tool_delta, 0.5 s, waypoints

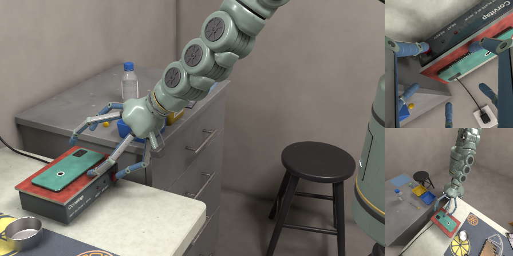R -204 489 851, -68 69 23, -65 -72 24, 121, tips 0 -66 192, 61 -20 191, 39 54 192, -39 54 192, -63 -20 192. Camera 580, 1 45 90, 100 -1 0

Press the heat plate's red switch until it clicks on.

R505502514501510485489t500500500i504499501m500500500r500500500l500500500
